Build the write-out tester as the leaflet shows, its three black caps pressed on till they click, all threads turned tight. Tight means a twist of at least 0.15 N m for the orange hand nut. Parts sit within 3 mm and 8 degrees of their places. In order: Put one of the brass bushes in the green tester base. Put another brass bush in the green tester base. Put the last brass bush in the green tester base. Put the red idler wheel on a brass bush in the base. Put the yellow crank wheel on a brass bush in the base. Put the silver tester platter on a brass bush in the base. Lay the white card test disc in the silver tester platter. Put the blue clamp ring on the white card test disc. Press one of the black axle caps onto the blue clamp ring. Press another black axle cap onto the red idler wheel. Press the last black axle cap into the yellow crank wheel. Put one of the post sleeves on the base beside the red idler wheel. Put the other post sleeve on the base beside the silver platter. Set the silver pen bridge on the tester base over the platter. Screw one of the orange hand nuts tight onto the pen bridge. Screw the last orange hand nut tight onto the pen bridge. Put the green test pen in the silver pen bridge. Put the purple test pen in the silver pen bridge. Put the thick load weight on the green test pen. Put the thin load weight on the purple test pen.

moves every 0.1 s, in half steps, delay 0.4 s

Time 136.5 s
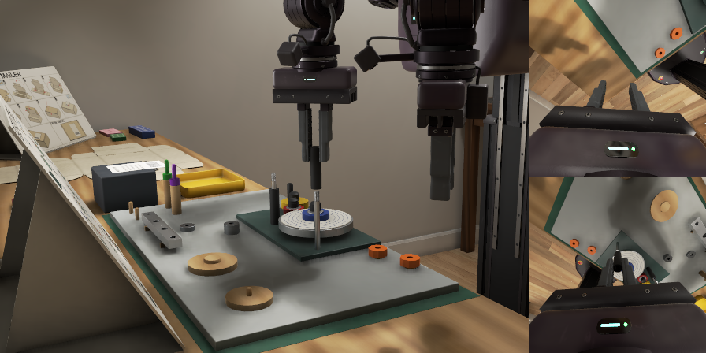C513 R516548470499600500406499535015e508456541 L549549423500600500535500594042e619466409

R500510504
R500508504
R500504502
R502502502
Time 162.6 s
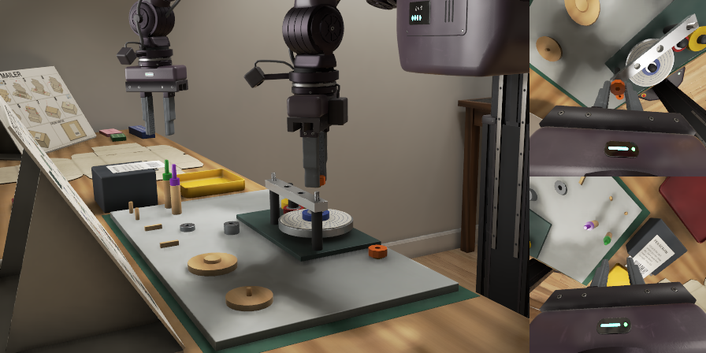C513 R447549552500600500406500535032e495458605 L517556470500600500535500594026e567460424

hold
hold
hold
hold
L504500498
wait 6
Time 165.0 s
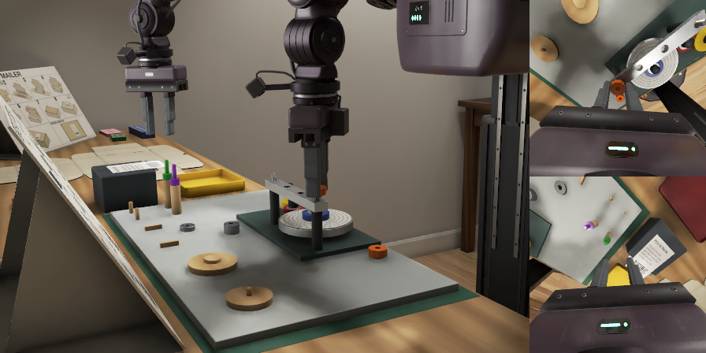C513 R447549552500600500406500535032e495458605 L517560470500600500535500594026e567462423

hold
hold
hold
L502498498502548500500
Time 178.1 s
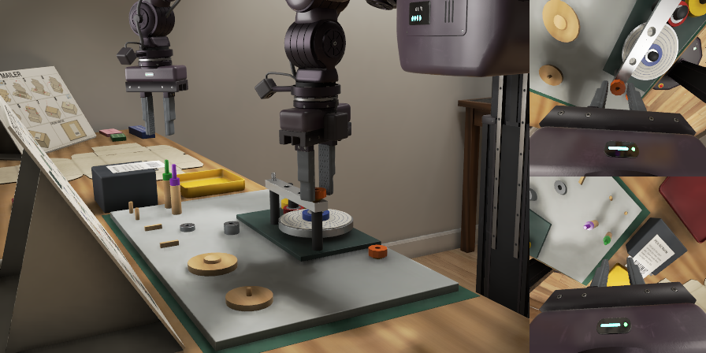C513 R447549552500600500406500535032e495458605 L517561470500600500557500582034e567465423

hold
hold
hold
hold
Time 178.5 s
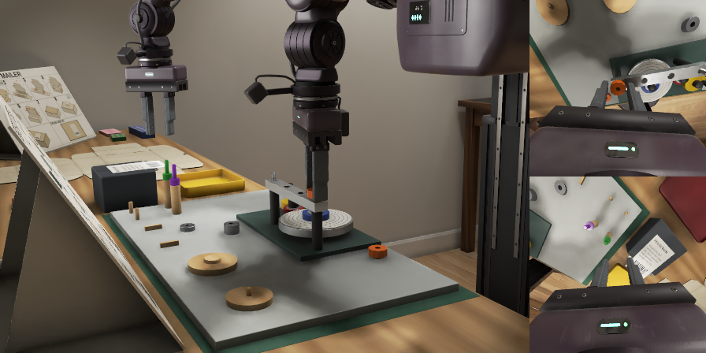C513 R447549552500600500406500535032e495458605 L517561470500600500480500598034e567464423

hold
hold
L502500498500548500500
L502500498500598500500e495482508
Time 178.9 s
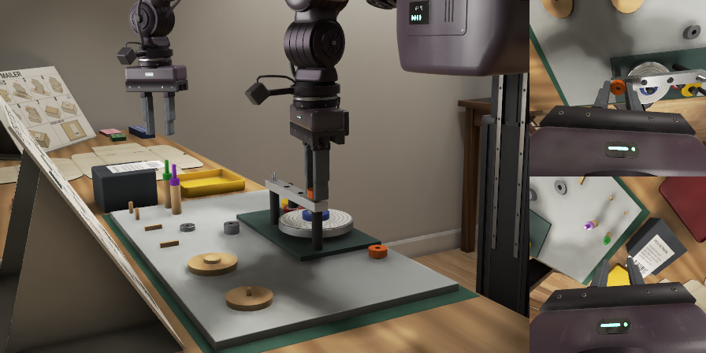C513 R447549552500600500406500535032e495458605 L517561470500600500477500597026e567465423

L502500500500614500500
L502500500500614500500e495476510
L502500500502614500500
L502500500500614500500
L502500500500616500500e493478512
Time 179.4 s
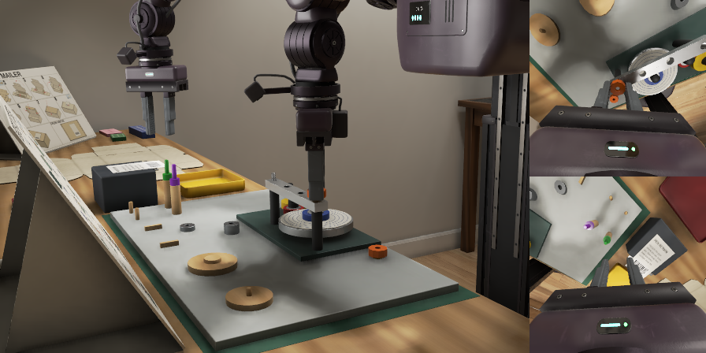C513 R447549552500600500406500535032e495458605 L517561470500600500535500594026e567462424

L502500500500616500500
L502500500500614500500e493476516
L502500500500614500500
L502500500500614500500e496494506
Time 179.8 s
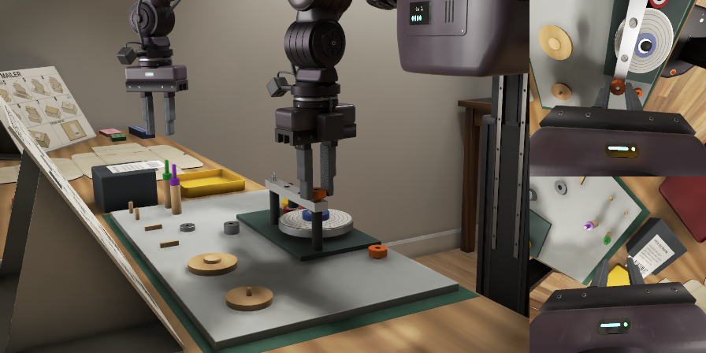C513 R447549551500600500406500535032e495458605 L517561470500600500595500532026e566456426

L504500500500614500500
L504500500500614500500e498504500
L504500500500614500500
L504500500500616500500e498508498
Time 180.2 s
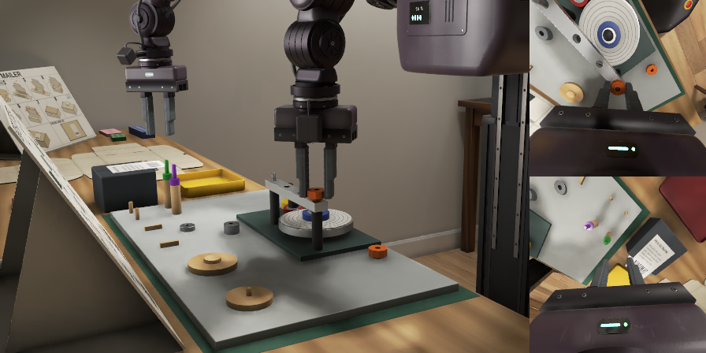C513 R447549552500600500406500535032e495458605 L517561470500600500585500447026e565452428

L504500500500616500500
L504500498500614500500e498504500
L504500498500614500500
L504500498500614500500e498506498
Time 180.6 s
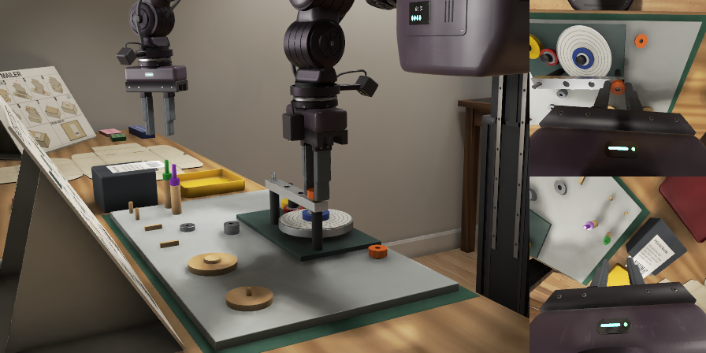C513 R447549552500600500406500535032e495458605 L517561470500600500512500401026e565452428

L504500498500614500500
L502500498500614500500e496502502
L502500498500614500500
L502500498500614500500e498506498
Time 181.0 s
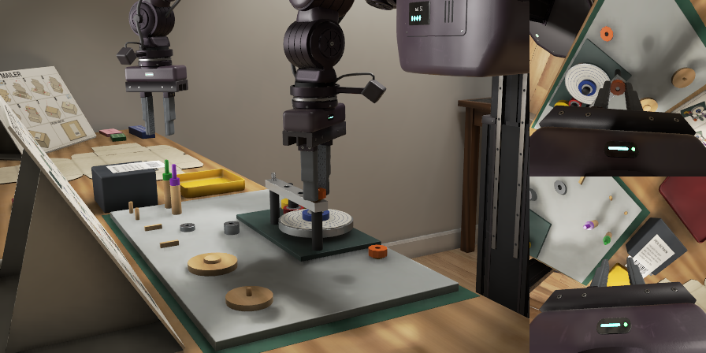C513 R447549552500600500406500535032e495458605 L517561470500600500431500428026e565452428

L502500498500614500500
L502500498500614500500
L502500498500606502510
L502500498500566502508
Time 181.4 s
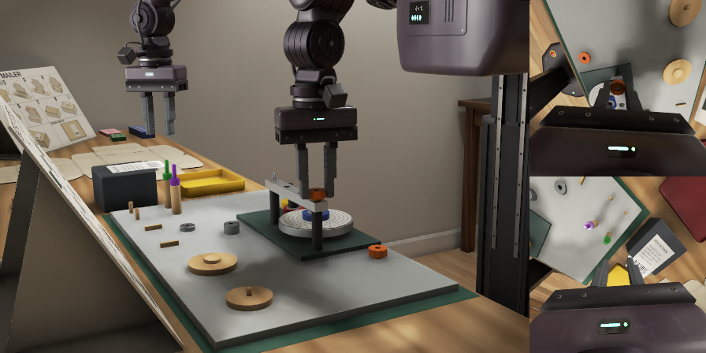C513 R447549552500600500406500535032e495458605 L517561470501600500400501497026e565451429

L502500498500522500500
hold
hold
hold
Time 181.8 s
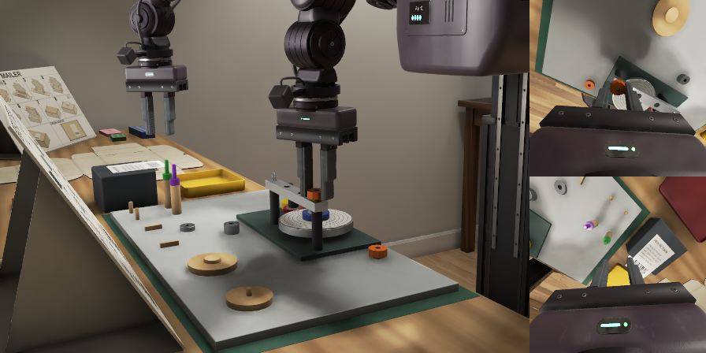C513 R447549552500600500406500535032e495458605 L517561470500600500430500572026e565448431

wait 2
L502498500500456500500
L502498500500410500500
L502500500502396500500
L502500500500396500500
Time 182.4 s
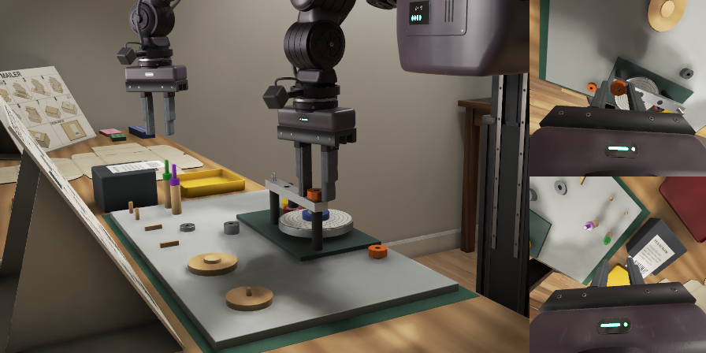C513 R447549552500600500406500535032e495458605 L517561469500600500431500572034e564448431

L502498500500394500500
L504498500500394502500
L504500498500396500500
L504500500500396500500e498518496
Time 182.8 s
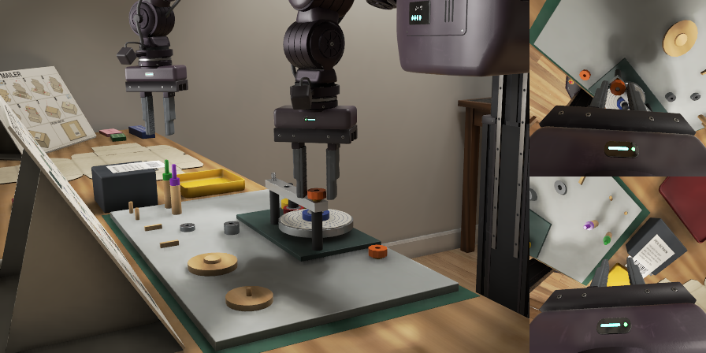C513 R447549552500600500406500535032e495458605 L517562469501600500401501516034e565454427

L502498500500394500500
L502498500500396500500
L502500500500396500500
L502500500500394500500
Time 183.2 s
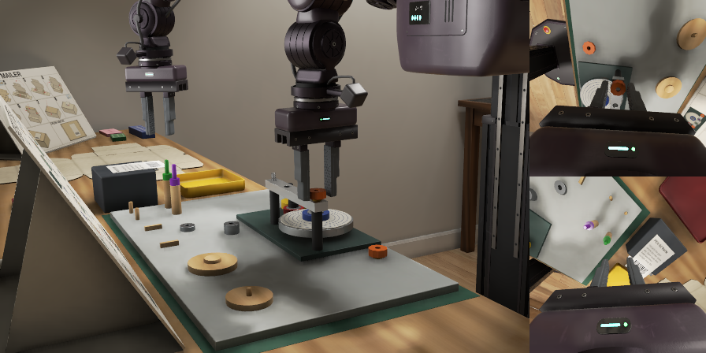C513 R447549552500600500406500535032e495458605 L517561470500600501420501439034e566459425

L502498498500394500500e498516498
L502498500500396500500e496498504
L502500500500396500500e496496504
L502500500500396500500
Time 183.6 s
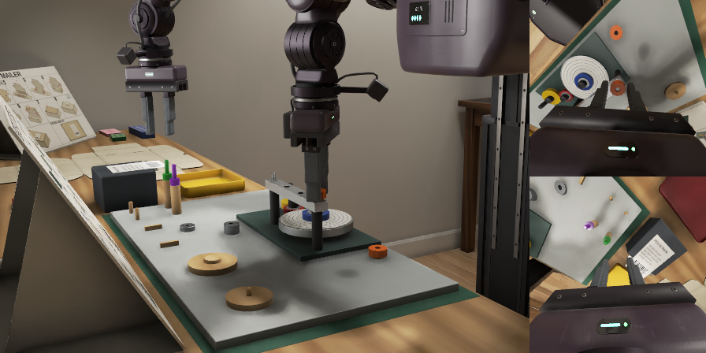C513 R447549552500600500406500535032e495458605 L517561470500600500489500401034e567464423

L502498500500394500500e498506500
L504500498500402500500e496494506
L502498500500440500500
hold
